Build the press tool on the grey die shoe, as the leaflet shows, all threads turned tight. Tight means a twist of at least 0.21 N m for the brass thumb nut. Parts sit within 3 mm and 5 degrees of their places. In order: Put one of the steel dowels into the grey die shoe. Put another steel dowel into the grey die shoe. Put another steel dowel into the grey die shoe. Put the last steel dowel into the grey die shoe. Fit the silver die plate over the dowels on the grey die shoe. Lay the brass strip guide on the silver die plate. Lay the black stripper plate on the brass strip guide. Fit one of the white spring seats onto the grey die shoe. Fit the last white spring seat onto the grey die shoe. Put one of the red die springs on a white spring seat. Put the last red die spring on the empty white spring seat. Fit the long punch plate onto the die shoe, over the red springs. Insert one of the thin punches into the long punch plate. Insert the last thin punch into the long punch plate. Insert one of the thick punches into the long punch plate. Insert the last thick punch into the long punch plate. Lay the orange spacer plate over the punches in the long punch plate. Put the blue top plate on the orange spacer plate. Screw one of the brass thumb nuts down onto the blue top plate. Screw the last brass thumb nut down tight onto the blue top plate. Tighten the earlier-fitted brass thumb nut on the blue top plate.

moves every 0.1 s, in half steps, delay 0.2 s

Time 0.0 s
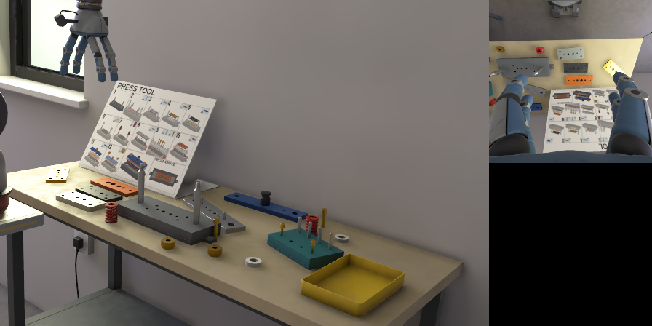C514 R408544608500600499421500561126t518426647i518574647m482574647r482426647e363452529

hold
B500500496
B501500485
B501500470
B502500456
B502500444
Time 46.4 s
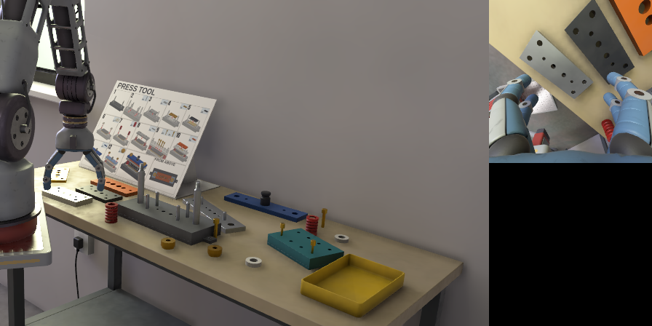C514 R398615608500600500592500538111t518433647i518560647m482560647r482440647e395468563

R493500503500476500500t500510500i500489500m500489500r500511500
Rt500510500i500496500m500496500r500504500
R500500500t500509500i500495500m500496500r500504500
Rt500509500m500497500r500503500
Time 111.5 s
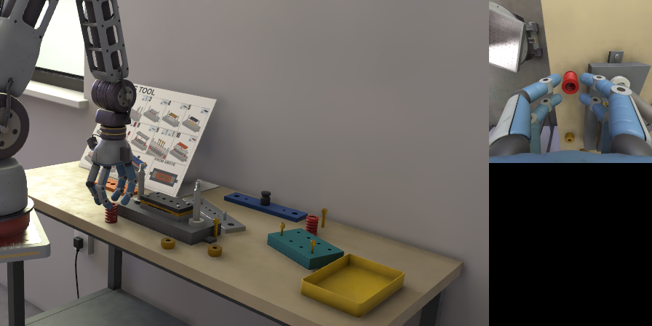C514 R431615577500600500561500579025t518480647i518521646m482520647r482479647e413463551

R500512500t500505500i500496500m500495500r500505500
Rt500505500i500496500m500495500r500505500
Rt500505500i500496500m500495500r500505500
Rt500505500i500496500m500495500r500505500
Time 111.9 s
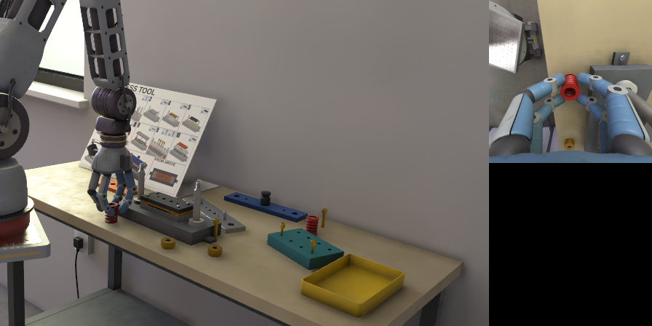C514 R431619577500600500561501579014t518486647i518517646m482515647r482485647e415465554

Rt500505500i500496500m500494500r500505500
Rt500506500i500496501m500494500r500505500
Ri500496501m500494500r500505500
Ri500495500m500494499r500505500
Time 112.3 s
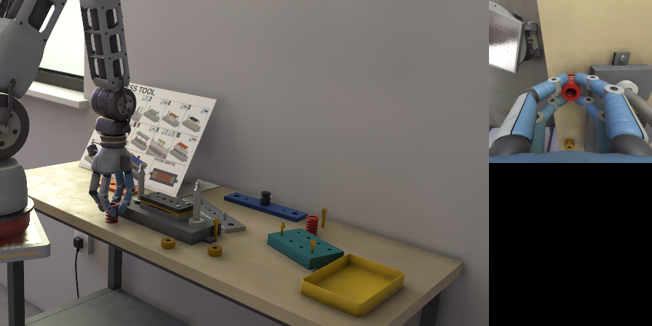C514 R431619577500600500561500579005t518491647i518512646m482510647r482490647e415465554

R500496500i500493499
R500476500t500505498i500495498m500493497r500504498
R502450502t500508497i500490496m500488495r500509496
R505424505
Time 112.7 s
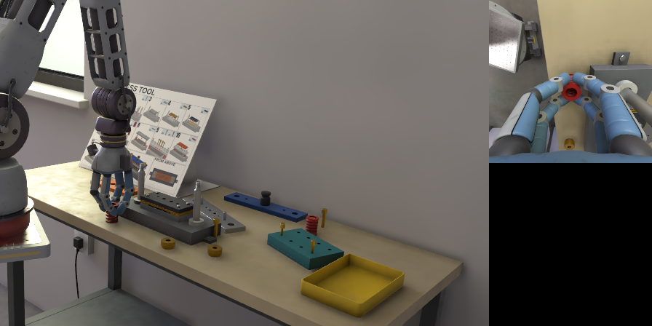C514 R431617577500600500561500579001t519493648i518509648m482508648r482492648e413464552

R510410512t499507497i500491496r500510496
R516406520t499506497i500492496r500509496
R525408529i500493497m500491496r500508496
R535416540
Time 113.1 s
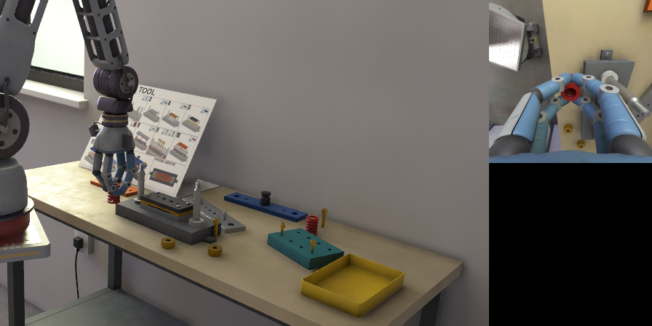C514 R432601579500600500561500579000t519495647i518508647m482507648r482493647e403456537

R541426549i500492497m500490496r500509496
R543448551
R540468547
R528494532
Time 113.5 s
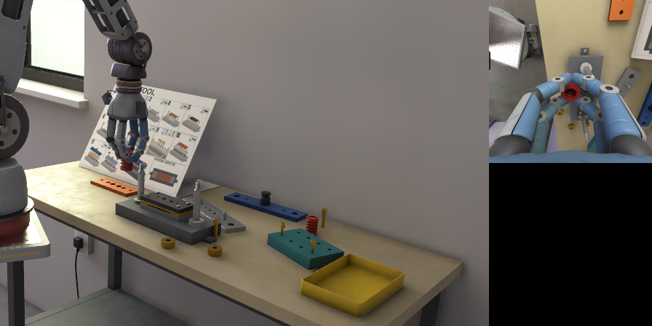C514 R440585588500600500561500579000t519496647i518508647m482506647r482493647e400455533

R513510517
R505512505
R502504502
hold
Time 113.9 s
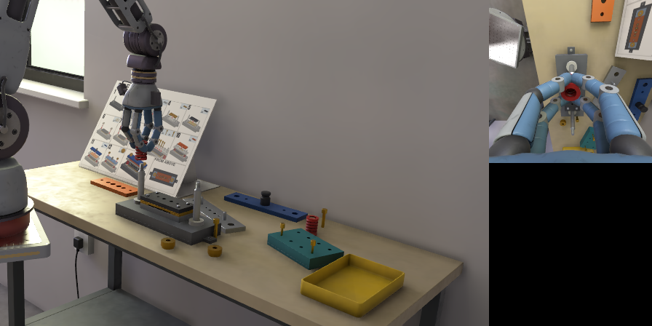C514 R445584594499600500561501579000t519496647i518508647m482506648r482493647e403457537

hold
hold
R500506500498500500500
R500510500498500498500
R500512500498500498500
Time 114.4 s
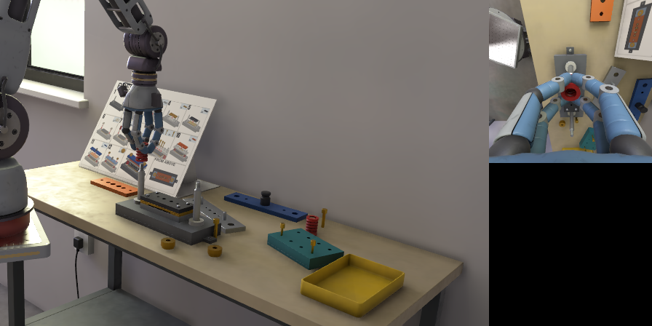C514 R445585594500600499561501579000t519496647i518508647m482506648r482493647e404457538

R500510500
R500512500
R500514500
R500524500
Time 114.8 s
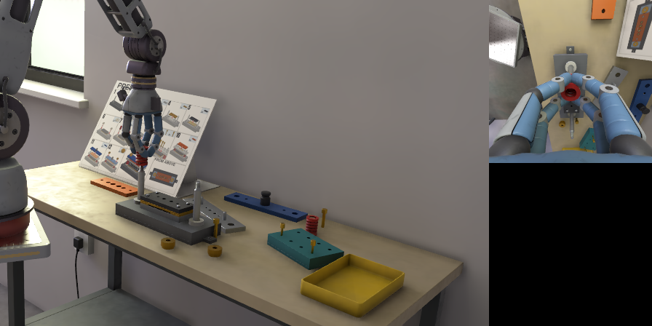C514 R445587594501600498561501579000t519496647i518508647m482506648r482493647e405457539

R500534500
R500542500
R500544500
R500546500
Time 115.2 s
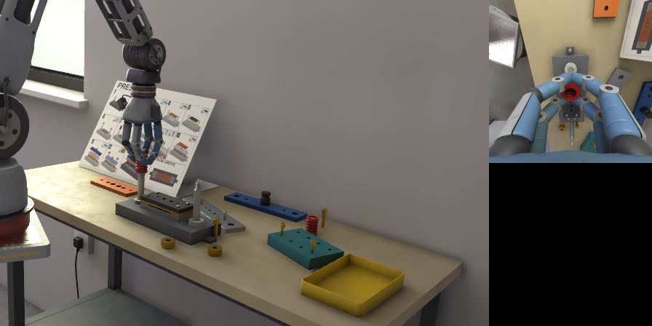C514 R445595594501600498561501579000t519496647i518508647m482506648r482493647e408459543

R500546500
R500546500
R500542500
R500534500
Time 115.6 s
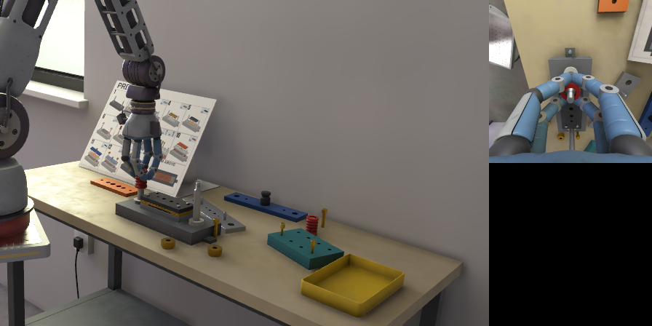C514 R445604594501600498561501579000t519496647i518508647m482506648r482493647e412463550

R500526500
R500514500
hold
hold
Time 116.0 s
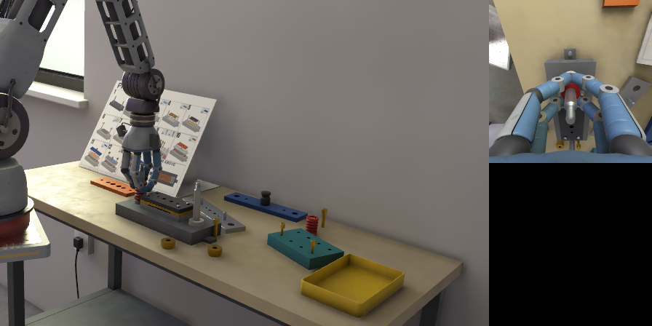C514 R445609594501600498561501579000t519496647i518507647m482506647r482493647e415465554

hold
R502500502t499499499i500498498m500496497r500503498
Rt499489500i500508500m500508499r500492499
R500500500t499482500i500515500m500516499r500485500
Rt499482500i500517501m500518500r500484500
R500494500t500486500r500486500
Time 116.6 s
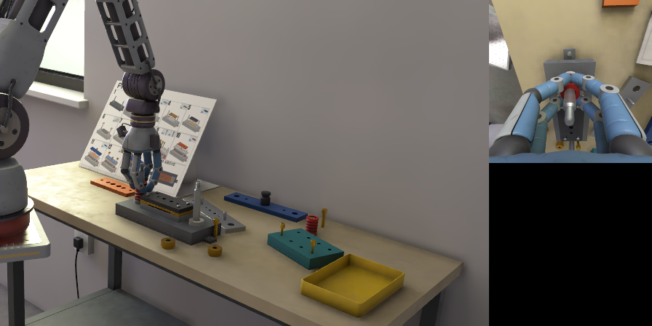C514 R445609594501600498561501579003t519490646i518510646m482509646r482490646e415465554

R500476500t500496500i500505500m500506500r500494500
R500454500m500501500r500498500
R500438500t500502500r500501500
R502430498
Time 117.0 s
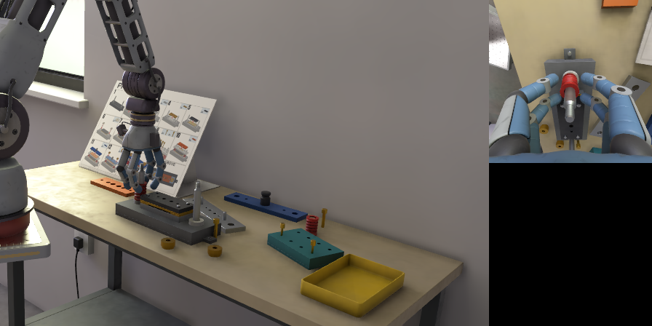C514 R445604594501600499561500579033t518475646i518524647m482524647r482475646e413463550

R511434496
R527444497
R560464496
R592480490
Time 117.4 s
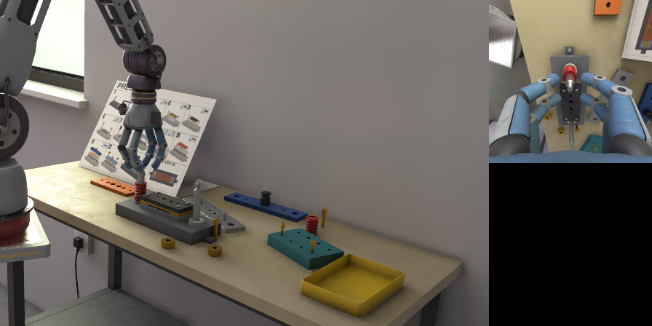C514 R448591594501600499561500579031t518476646i518524647m482524647r482476646e408459542

R609496487
R611504488
R612510490
R612512490
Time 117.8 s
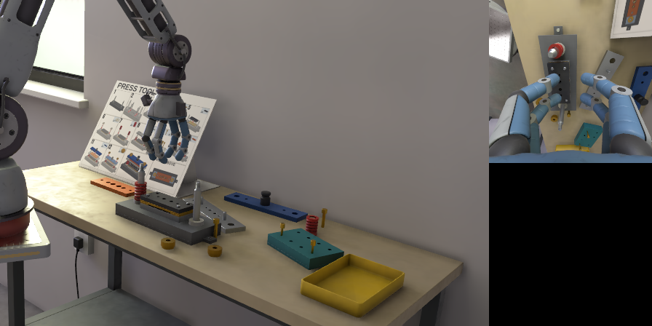C514 R465588592500600499561501579031t518476646i518524647m482524647r482476646e417462543

R613516488
R613518488
R611520488
R610522490
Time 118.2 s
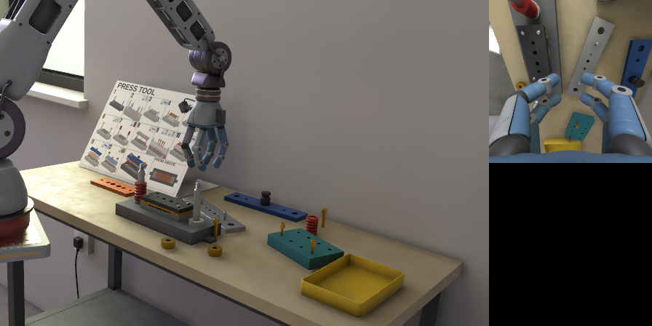C514 R489592589500600499561501579031t518476646i518524647m482524647r482476646e432469546

R610524490500500500500
R610526490
R609528487
R608530489
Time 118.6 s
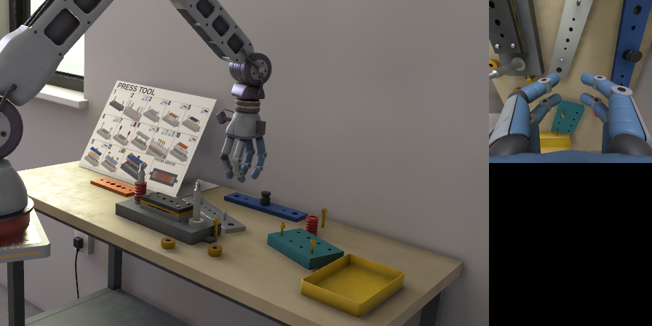C514 R513596587499600499561501579031t518476646i518524647m482524647r482476646e448480548

R608532489
R606534491
R598538489
R587540491
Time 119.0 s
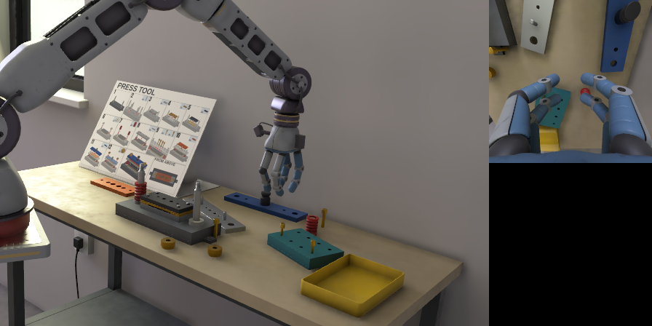C514 R535603584499600499561502579031t518476646i518524647m482524647r482476646e463495549

R558538495
R527534497
R508518500
hold
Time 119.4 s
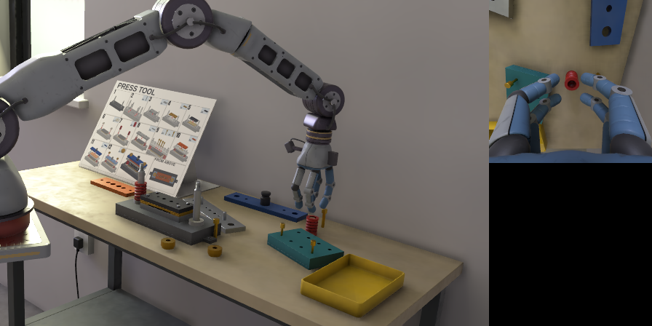C514 R551612583499600499561501579031t518476646i518524647m482524647r482476646e472509549

hold
hold
hold
R498512498t500503500i500497500m500497500r500503500
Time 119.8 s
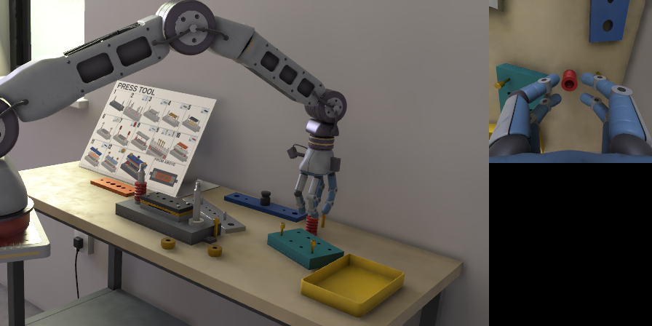C514 R551613583500600499561501579031t518476646i518524647m482524647r482476646e472509549

R496522497t500505500i500495500m500495500r500505500
R498530498m500495500
R500528500t500505500i500495500m500495500r500504500
R500522500t500505500i500495500m500495500r500504500
R500512500t500505500i500495500m500495500r500504500
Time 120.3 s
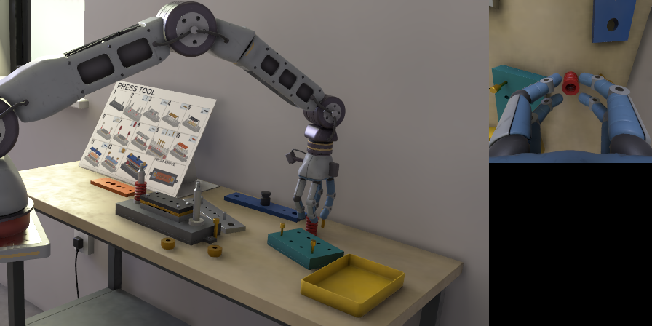C514 R551617582500600499561501579023t518481646i518520647m482519647r482480646e473511549

R500506500t500505500i500495500m500495500r500504500
Rt500505500i500495500m500495500r500505500
Rt500505500i500495500m500495500
Rt500505500i500495500m500495500r500505500
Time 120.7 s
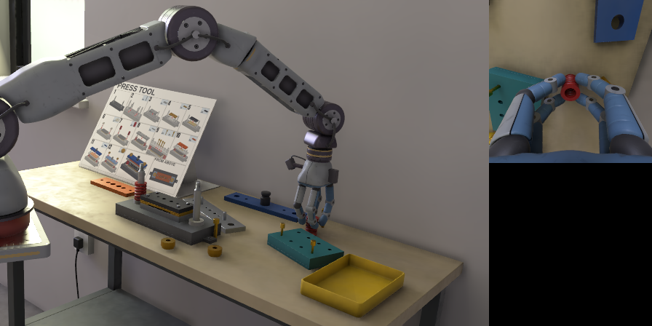C514 R551620582500600499561501579011t518487646i518514647m482514647r482485646e473512549

Rt500499500i500495500m500500499r500505500
Ri500495500m500501499r500505500
Rt500503499i500497499m500496499r500502499
R498498500t500508497i500494497m500490497r500505497
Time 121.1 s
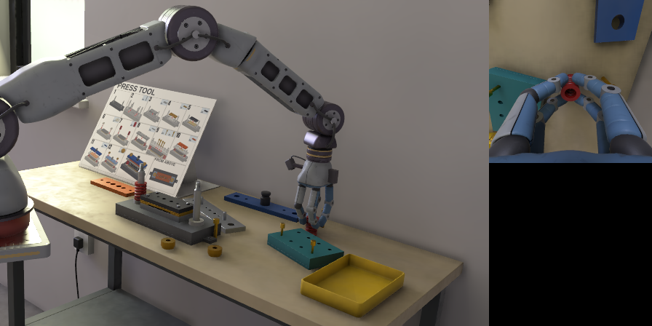C514 R551620582500600499561501579005t519488647i518509647m482512647r482490647e473512549

R488480498i500493496m500489497r500506497
R475460495r500507497
R451444488t500503499i500495498m500493497r500506498
R432440482i500496498m500495498r500504498
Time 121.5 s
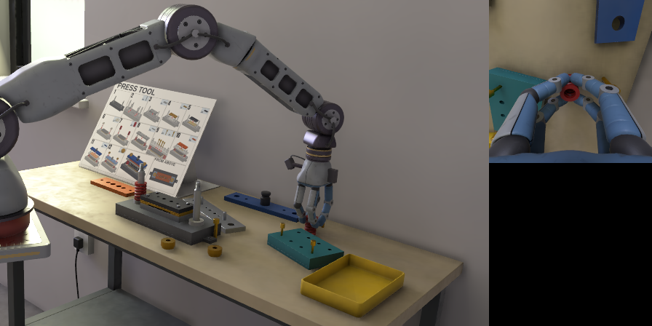C514 R549617582500600499561501579000t519493646i518507646m482508646r482490646e471507549

R419438478r500505498
R413444476t499504499i500495498m500494498r500506498
R411446476
R411448478
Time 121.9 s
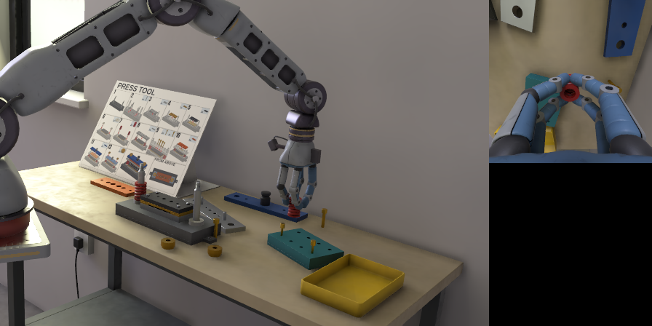C514 R535605578500600499561501579000t519493646i518507646m482508646r482491646e459489545

R411450478m500494497
R409452478
R407454475
R407456475
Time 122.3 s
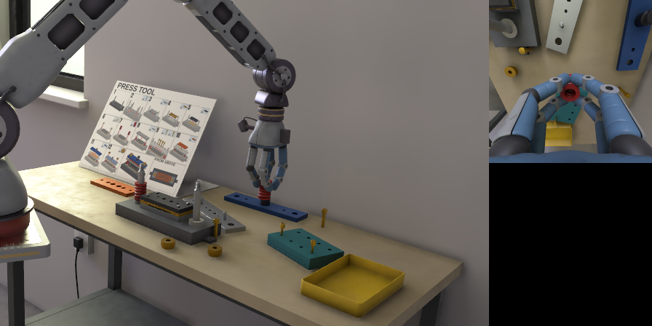C514 R516594573501600499561500579000t519493646i518507646m482508646r482491646e443474540

R407460475
R407464477
R413472478
R424484481
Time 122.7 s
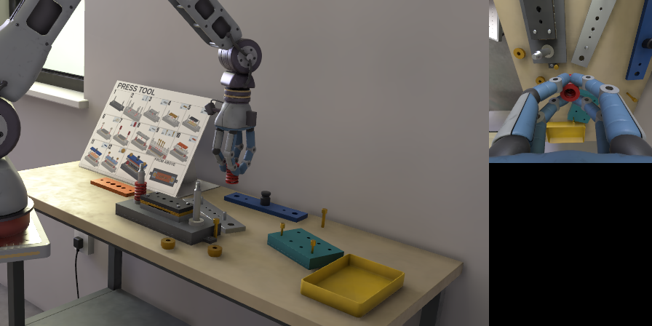C514 R494584568501600499561500579000t519493646i518507646m482507646r482491646e426463533

R452502486
R477516493
R494516499
hold
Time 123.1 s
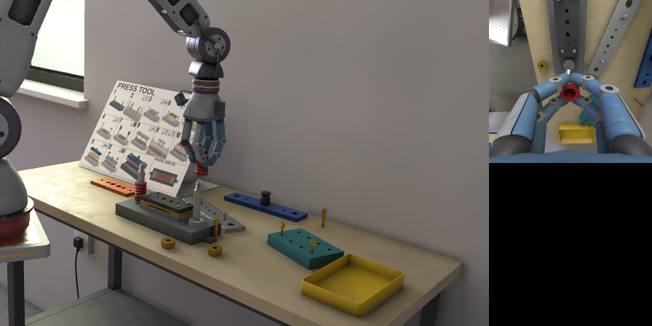C514 R483583565500600499561501579000t519493646i518507646m482507646r482491646e418459530

R500500500
hold
hold
R502502500500500502500
R502504500497500504500
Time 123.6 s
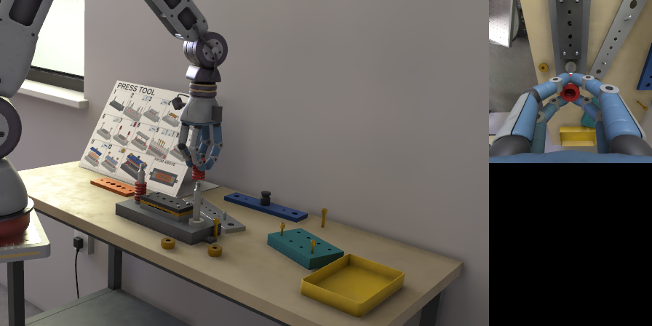C514 R482584565500600499561501579000t519493646i518507646m482507646r482491646e419459531

R502506500497500504500
R502506502
R500508500
R500508500
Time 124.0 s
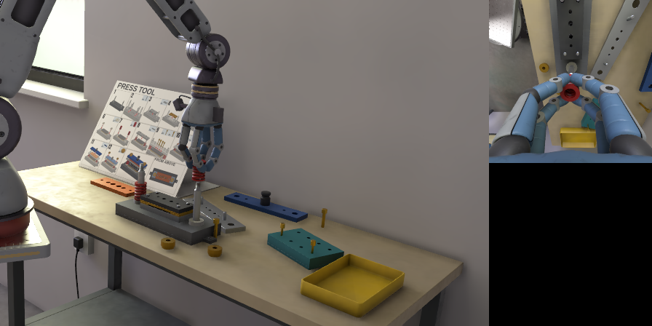C514 R483586565498600498561503579000t519493646i518507646m482507646r482491646e421460532

R500510500
R500514500
R500524500
R500536500
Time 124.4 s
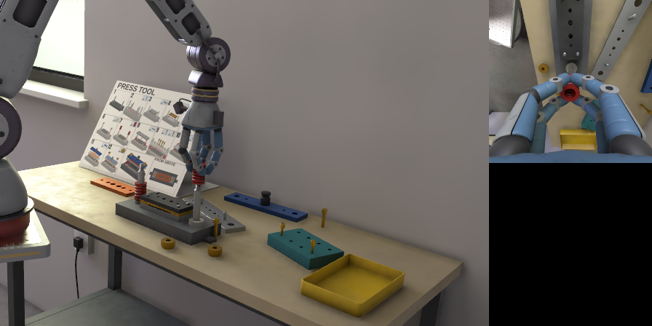C514 R483588565498600497561503579000t519493646i518507646m482507646r482491646e422461532

R500542500
R500544500
R502544500
R500546500
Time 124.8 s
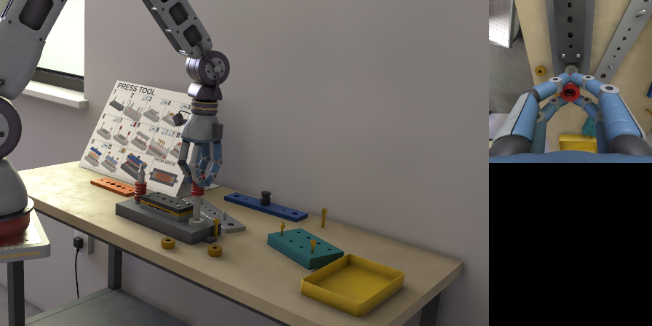C514 R483596565498600497561503579000t519493646i518507646m482507646r482491646e427463535

R500546500
R500544500
R500536500
R500524500
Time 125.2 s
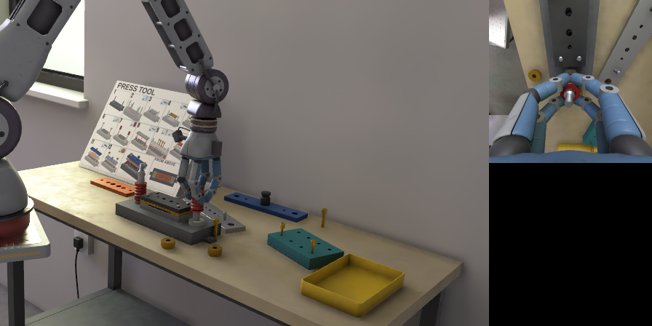C514 R483607565498600497561503579000t519493646i518507646m482507646r482491646e433467538

R500514500
hold
hold
R500498500t500503499m500495498r500504498
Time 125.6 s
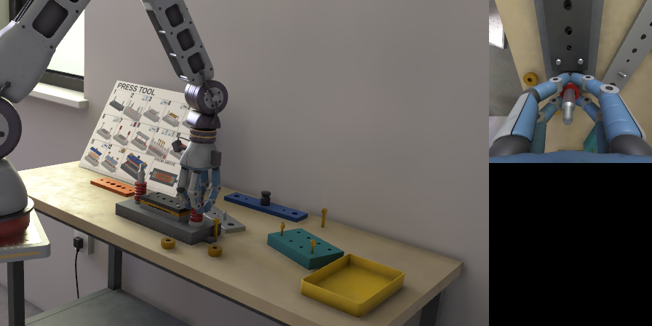C514 R483609565498600497561503579000t519493646i518507646m482507646r482491646e435469540

Rt500493501i500505500m500505501r500495500
Rt500475502i500525502m500525502r500476502
Rt499463501i500538501m500538501r500464501
Rt499468499i500535500m500534500r500467500
R500496500m500521499
R500476500t500493499i500509499
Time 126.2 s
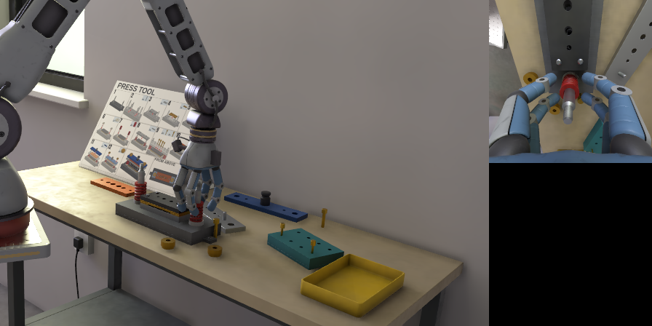C514 R483609565498600498561503579062t518460648i518538648m482538648r482462648e435469539

R500454500
R500438500
R500434502
R500436508500502502500
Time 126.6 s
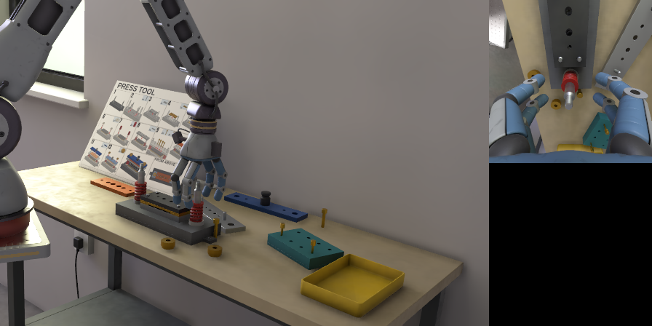C514 R483599565498600498561503579077t518453647i518546647m482546647r482453646e430465537

R503444523500506502500
R512462553500512500500
R518484583500516498500
R519512600500520498500
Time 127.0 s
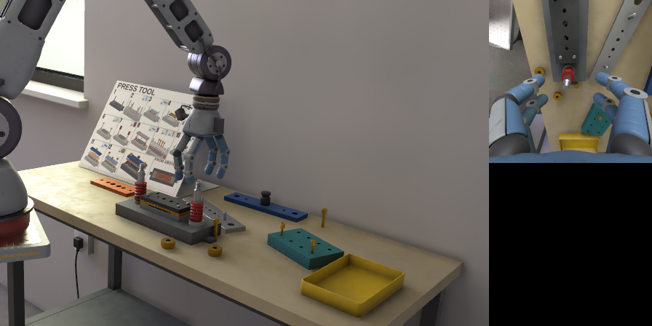C514 R484589573498600498566503575077t518453647i518546647m482546647r482453646e424462535

R519532600502520498500
R519554589502520498500
R515572577502520498500
R512590560502520498500
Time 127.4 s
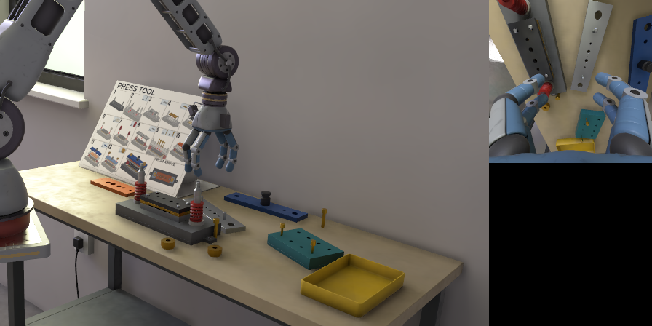C514 R488597593499600498576502565077t518453647i518546647m482546647r482453646e432469548

R508596540502518498500
R504584521502514498500
R502564509502510498500
R502534500
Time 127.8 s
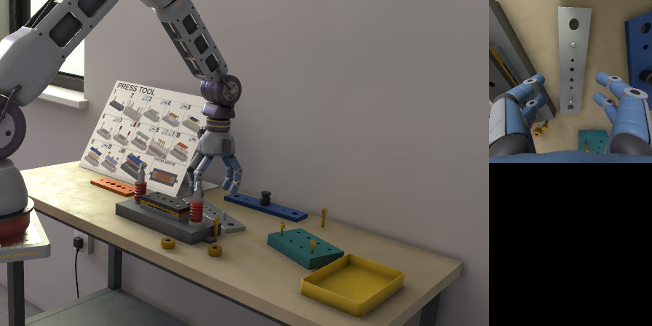C514 R489614600499600499583501556077t518453647i518546647m482546647r482453646e441480559

R500512500
hold
R500500500
hold
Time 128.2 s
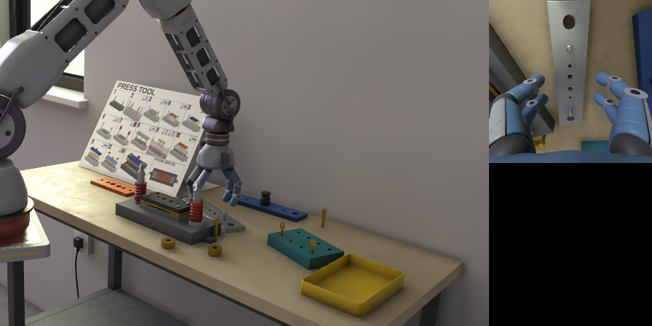C514 R490618600500600499584501554077t518453647i518546647m482546647r482453646e442483560

hold
R500510498500502500500t500504500i500497500m500497500r500504500
R500522498t500505500i500495500m500495500r500505500
R500528498t500505500r500505500
R500526498t501500500i500499500m500499500r500501500
R500522500t500507499i500490499m500490499r500511499
